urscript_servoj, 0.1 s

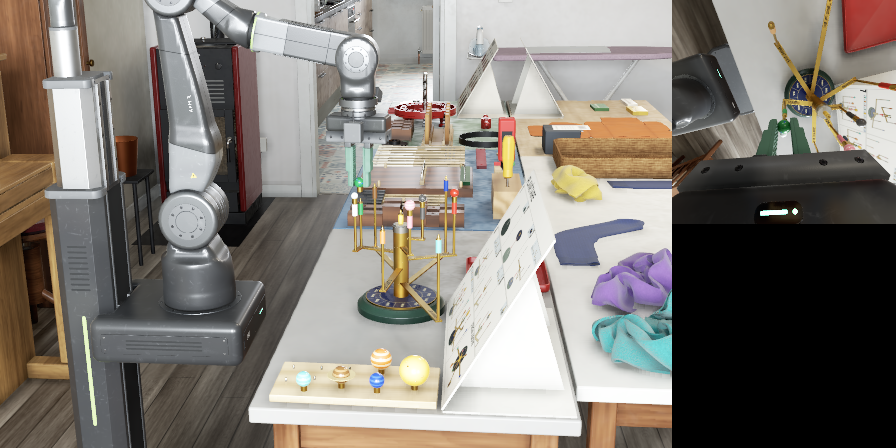R joints -1 6 97 0 78 101, 394 -60 1018, 0 0 -100, 99 -17 0, 17. Torso joints 354. Camera 566 -1750 1435, -12 95 -28, 99 12 -2
servoj([-0.0134, 0.0983, 1.6875, 0.0030, 1.3571, 1.7566])
rq_move(215)
set_torso([0.354])

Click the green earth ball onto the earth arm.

servoj([-0.0159, 0.1110, 1.6847, 0.0029, 1.3655, 1.7591])
rq_move(255)
